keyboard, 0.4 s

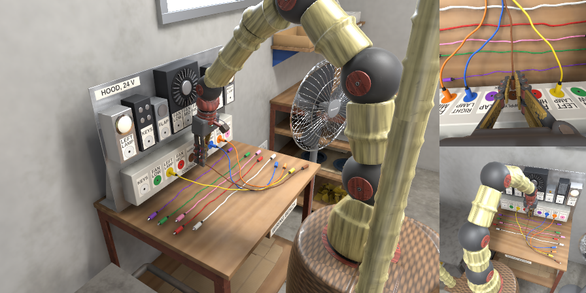R -91 594 1036, -16 98 10, -59 -1 -81, 11. Camera 679, -2 47 88, 100 4 0

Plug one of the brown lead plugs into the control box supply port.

> a6 r1 w4 x11
